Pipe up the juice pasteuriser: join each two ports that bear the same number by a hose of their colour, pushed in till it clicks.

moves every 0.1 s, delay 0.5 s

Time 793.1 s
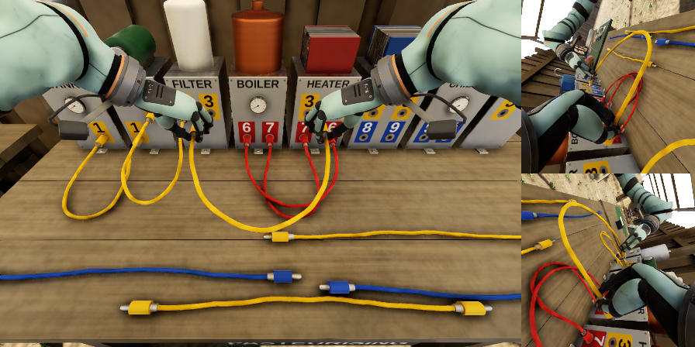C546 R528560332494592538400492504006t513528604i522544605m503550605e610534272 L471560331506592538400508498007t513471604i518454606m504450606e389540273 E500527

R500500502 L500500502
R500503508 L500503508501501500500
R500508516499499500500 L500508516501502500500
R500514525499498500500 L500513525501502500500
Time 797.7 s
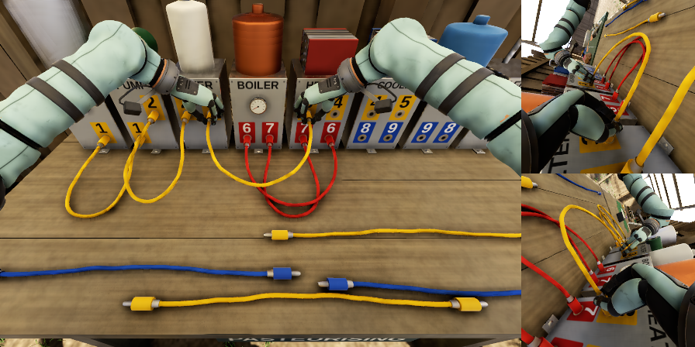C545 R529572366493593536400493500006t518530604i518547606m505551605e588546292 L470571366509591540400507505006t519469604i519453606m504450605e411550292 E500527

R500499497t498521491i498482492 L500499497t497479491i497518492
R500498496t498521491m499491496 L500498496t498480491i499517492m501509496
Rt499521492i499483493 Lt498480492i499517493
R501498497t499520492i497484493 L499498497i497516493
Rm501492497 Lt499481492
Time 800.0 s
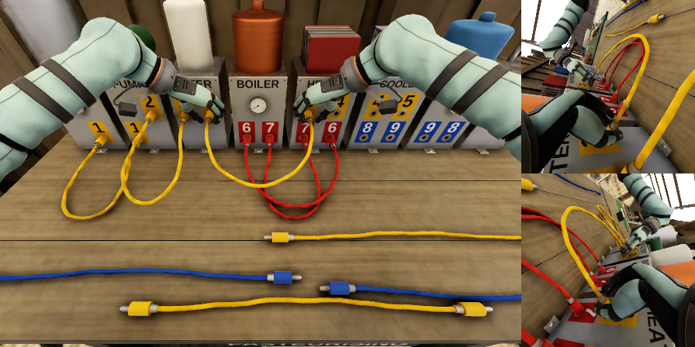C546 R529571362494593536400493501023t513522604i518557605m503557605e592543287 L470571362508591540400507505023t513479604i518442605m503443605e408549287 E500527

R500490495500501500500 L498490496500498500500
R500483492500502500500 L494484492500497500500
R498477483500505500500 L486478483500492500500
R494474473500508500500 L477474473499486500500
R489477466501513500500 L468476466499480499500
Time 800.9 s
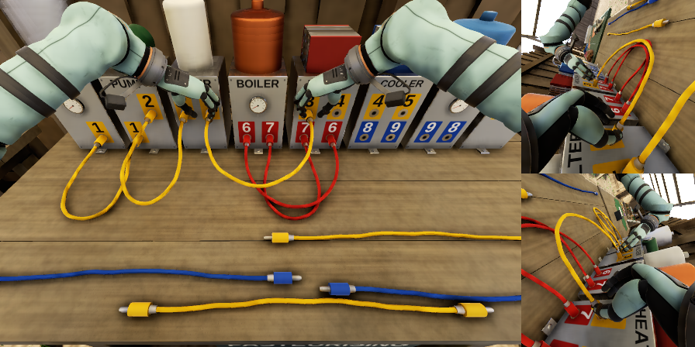C546 R528564358495593536400493505023t513521604i518557605m503557606e595539284 L467564358505591540400507498022t513478604i518443605m503443605e402545284 E500527

R486500470499528501500 L458500470498472499500
R486501472499529501500 L459501472498472500500
R487503474499529501500 L461503474498473500500
R488504476499529501500e468474505 L462504476498474500500
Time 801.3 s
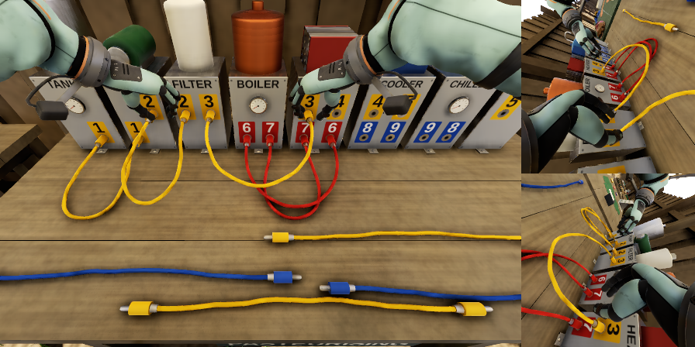C545 R523557343505593537405493530023t513521604i518557605m503557606e602529279 L450557343492592539407508463022t513478604i518443605m503443605e384537267 E500527

R488504477499529501500e462471503 L463504477499474500500
R488504477498529501500 L463504477499474500500
R488504478499529501500 L463505477499475499500
R490504480499527500500 L466504479499477500500
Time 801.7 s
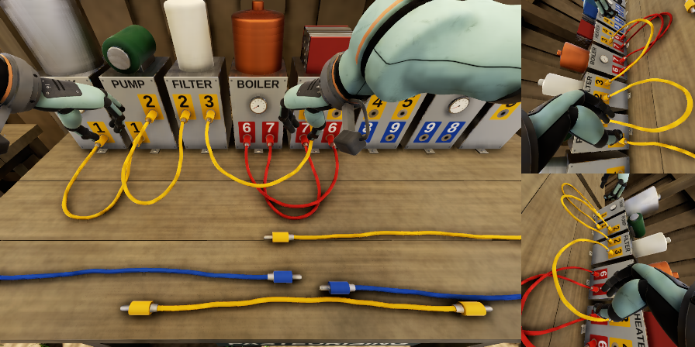C545 R517557329519593532425493566023t513521604i518557605m503557606e597519277 L431557329478593531432508427022t513478604i518443605m503443605e374531247 E500527

R492503482499523500500 L471503482498480500500
R494502486500517501500 L479502487499485500500
R496501491500512501500 L487501491500490500500
R499500495 L494499494500495500500
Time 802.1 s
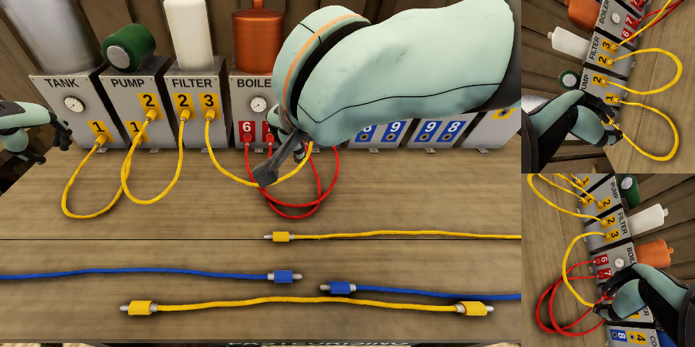C546 R512560319530593519461493592023t513521604i518557605m503557606e582506278 L413559318469593518466507406022t513478604i518443605m503443605e371526232 E500527

R501499498500502500500
hold
hold
hold
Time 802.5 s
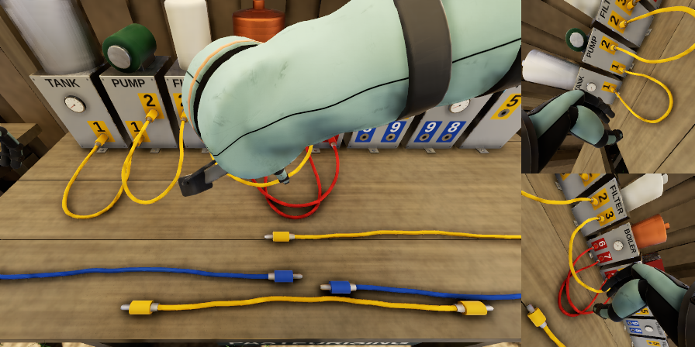C546 R509562311534594508495494600023t513521604i518557605m503557606e566496275 L400562311466594507496506400022t513478604i518443605m503443605e371524223 E500527

hold
hold
L502498500
hold
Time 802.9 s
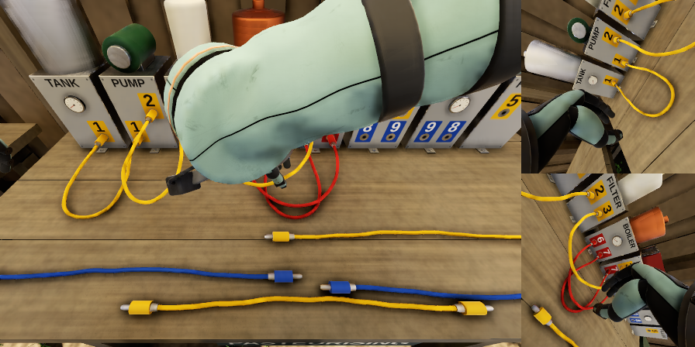C546 R508562310535594506501494600023t513521604i518557605m503557606e562495274 L398562309466594505501506400022t513478604i518443605m503443605e371523221 E500527

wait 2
B498501500
B488503500
B472507500
B460510500
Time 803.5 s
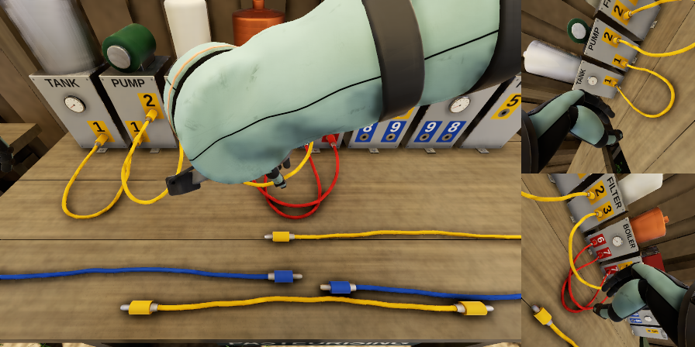C546 R508562310535594506501494600023t513521604i518557605m503557606e563495274 L398562310466594505500506400022t513478604i518443605m503443605e371524222 E500527

B455511500
L500497496500499500500 B457510500
B467508500
B482504500
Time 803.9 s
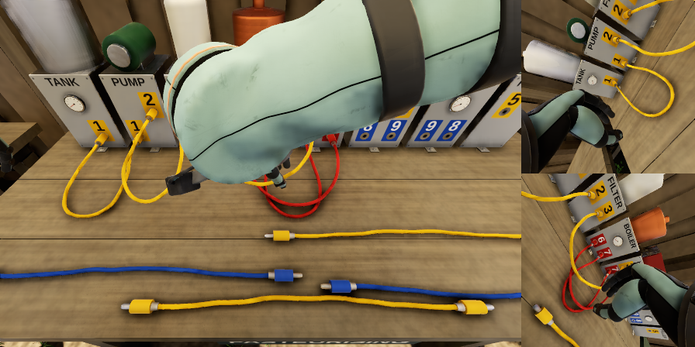C546 R508562309534594505501494600023t513521604i518557605m503557606e562494272 L398562309466594505500505400022t513478604i518443605m503443605e371523220 E500527

hold
R502501504
hold
hold
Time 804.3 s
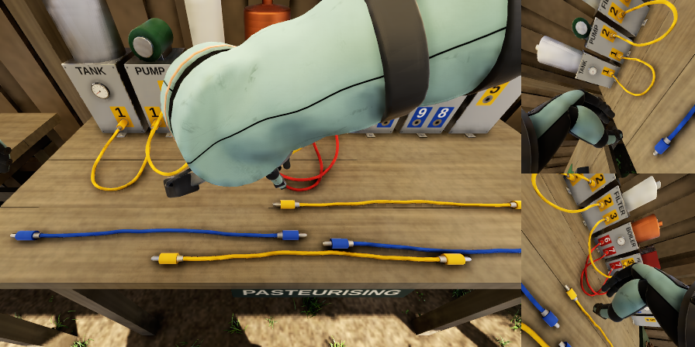C545 R508562310535594507501493600023t513521604i518557605m503557606e563495276 L398562309466594506501507400022t513478604i518443605m503443605e372524224 E500527

hold
hold
hold
hold
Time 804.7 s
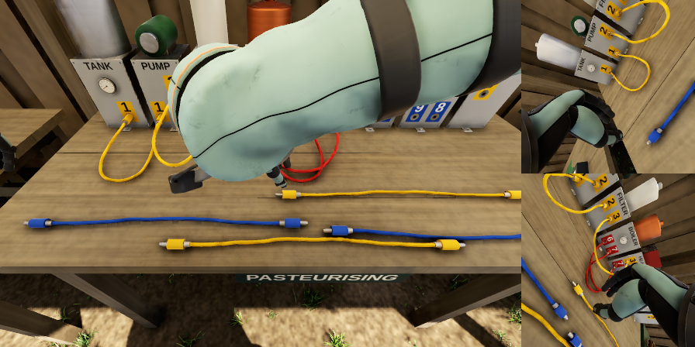C546 R508563311534594505501494600023t513521604i518557605m503557606e563495275 L398563310466594504501505400022t513478604i518443605m503443605e371524223 E500527

hold
R501500498 L501499498
R501506498 L501506498
R501515499 L501515498
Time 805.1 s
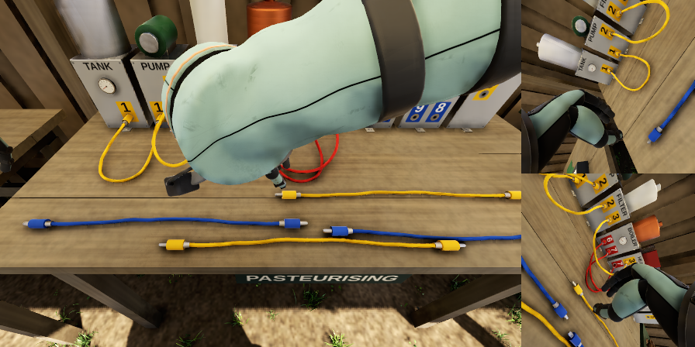C545 R508562310535594506501493600023t513521604i518557605m503557606e562495275 L398562310466594505501506400022t513478604i518443605m503443605e371524223 E500527

R501525499 L501524499
R502532499 L501530499
R502533499 L501532499
R501530498499500501500 L501529499
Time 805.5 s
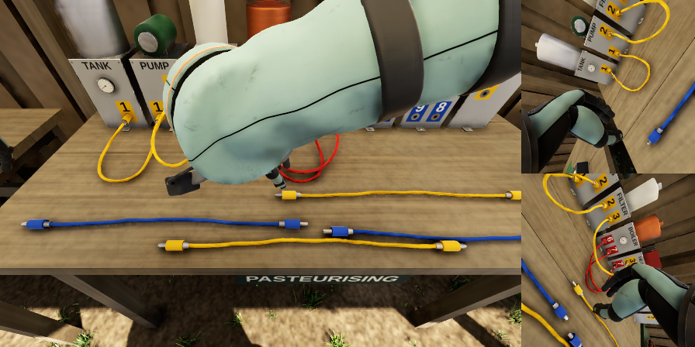C546 R508562310535594506501494600023t513521604i518557605m503557606e562495274 L398562309466594505501505400022t513478604i518443605m503443605e371524222 E500527

R501522498 L502521498
R502513498 L502513498
R502506498 L501505498
R501501499
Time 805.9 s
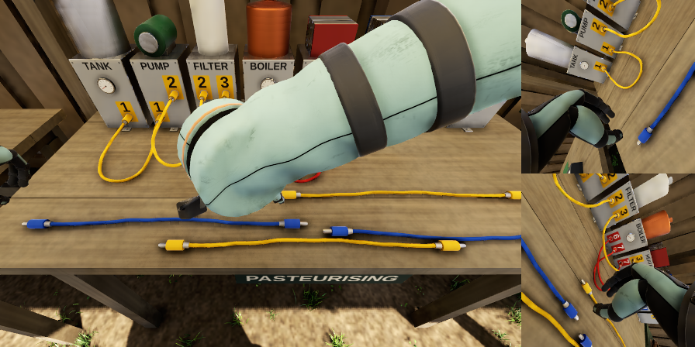C546 R508573310535594506501494600023t513521604i518557605m503557606e560499278 L398573309466594505501505400022t513478604i518443605m503443605e371524223 E500527

hold
hold
hold
hold
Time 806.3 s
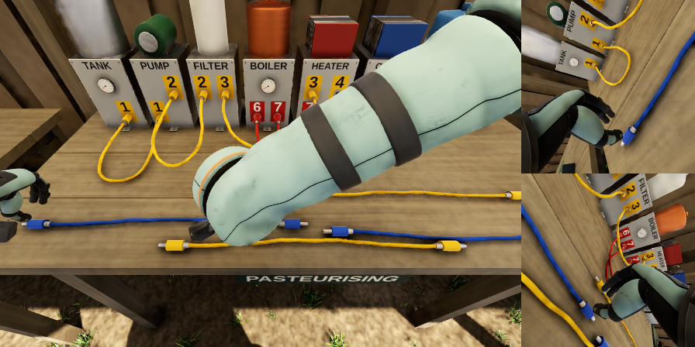C546 R508584309534594505501495600023t513521604i518557605m503557606e558504282 L399584309466594505501505400022t513478604i518443605m503443605e371526225 E500527

R502498500
hold
R501498499
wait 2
R504506499 L498506500500501501500
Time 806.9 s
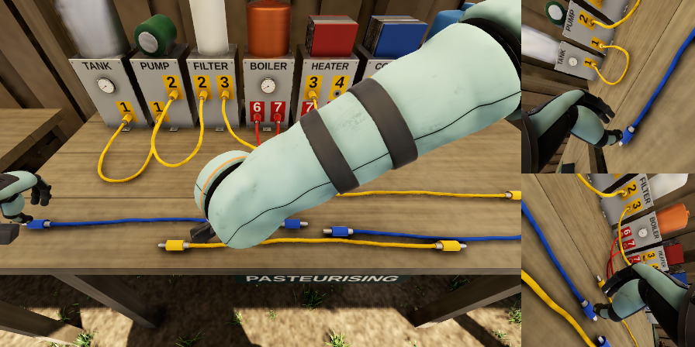C546 R508585310534594505501495600023t513521604i518557605m503557606e557505282 L398584309466594505501505400022t513478604i518443605m503443605e371526225 E500527

R506514499 L495514501
R506519499500499500500e499516509 L495519501
R505520499e501517510 L496520501500501500500
R503517499 L498517500
R502512499 L500512499
R501507499 L501507498
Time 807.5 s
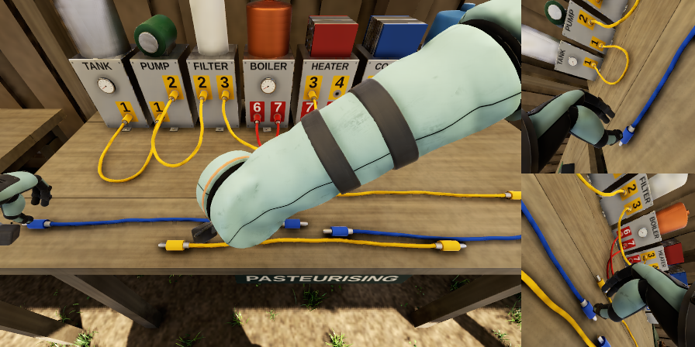C546 R509586310534594505501495600023t513521604i518557605m503557606e558505283 L398586309465594505501505400022t513478604i518443605m503443605e370526225 E500527

R501503499 L501502499
L501500499t501499500
Lt501492498i499504499m500502499
Rm500499500 Lt502485496i499509498m500505499
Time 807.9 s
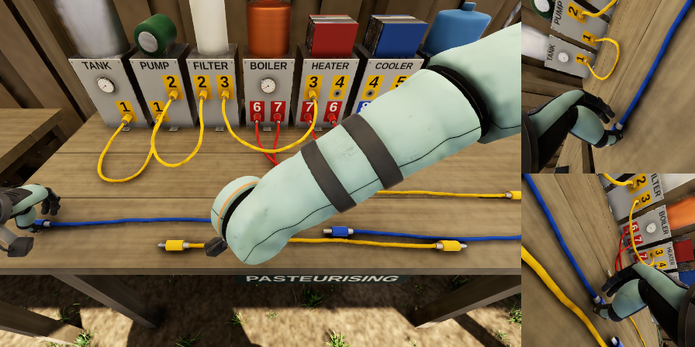C546 R511594310534594505500495600023t513521604i518557605m503557606e557511286 L396594310465594505499505400022t513478604i518443605m503443605e370528227 E500527

Rt500500501 Lt502482494i499511497m500506498
Lt502487496
Lt500494498i500504499
Lt500502501i500499501m500501500
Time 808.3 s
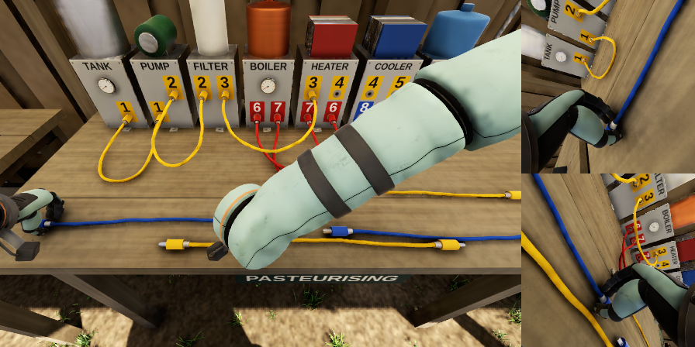C546 R511597310534594505500495600022t513522604i518557605m503557606e557513287 L396597310465594505499506400022t512477604i518443605m503443605e370529228 E500527

Rt501503500i500499500m500497500 Lt499506502i501497502
Rt500506500i500496501m500494500 Lt500500501i500501500m500502500
Lt500492497i500505498m501505499
Rt500506500i500495500m500494500 Lt501486495i500508497m501506498
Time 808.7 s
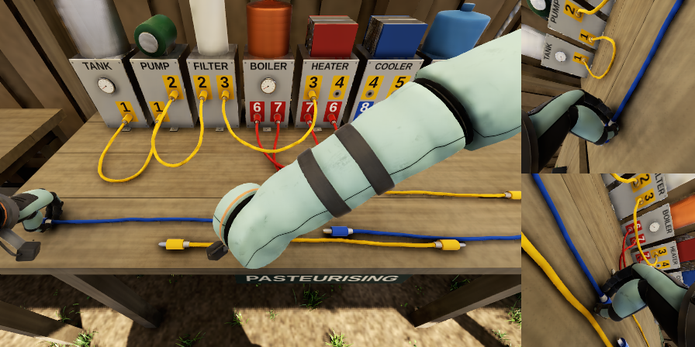C546 R511597310534594505500495600022t512522605i518557605m503556605e557513287 L396597310465594505499505400008t514468602i517448604m503445604e370529228 E500527

Rt501501499i500493499m500499499
Ri500492499 Lt501487495i500507498m500506498
hold
Ri500494500
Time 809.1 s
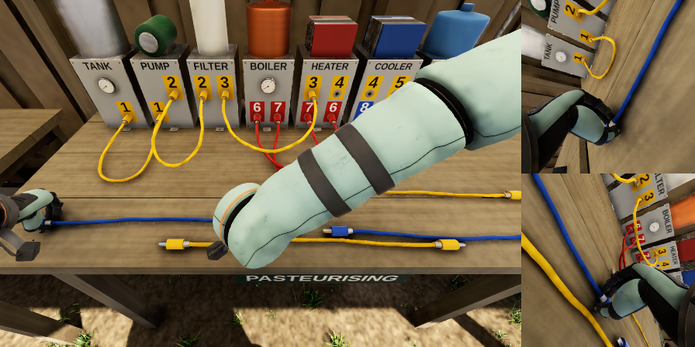C546 R511597310534594505500495600017t512524605i518555606m503553606e557513287 L396597310465594505499506400011t513471603i517448604m503446604e370529229 E500527

Ri500494500 Li500507498
Rt500499500i500493499
Rt500505499i500494498m501498500
Rt501513496i500491495m501496498
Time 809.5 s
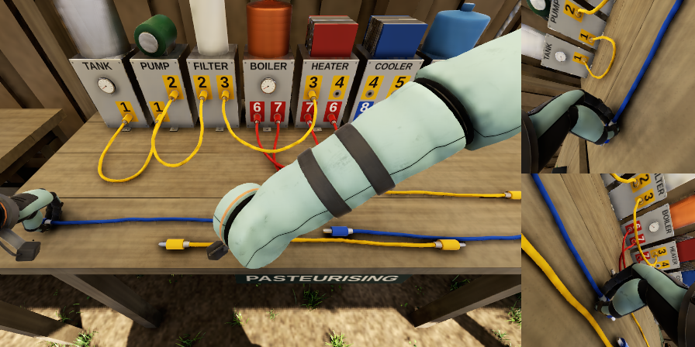C546 R511597310534594505500495600013t512525605i517550605m503552606e557513287 L396597310465594505500505400008t513469603i517450603m504446604e370529228 E500527

Rt502520493i499488494m501494498
hold
Ri499487495
hold
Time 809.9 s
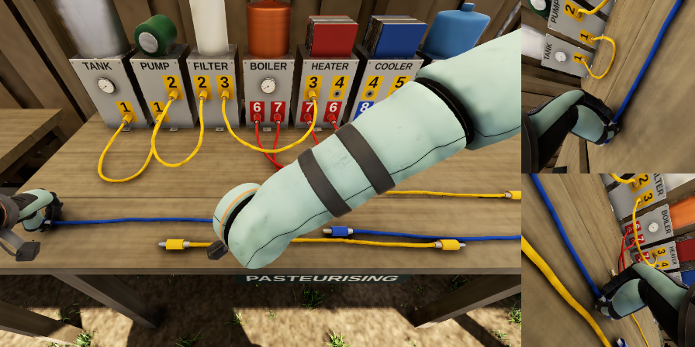C546 R511596310534594506500494600012t513525604i517548607m503552605e557512287 L396597310465594505500506400008t513469603i517450604m503447605e370529228 E500527

hold
R501499499m500494498 L501498499
R501489498 L501488499
R501475498500499500500 L501474499500501500500t501489496i500506498
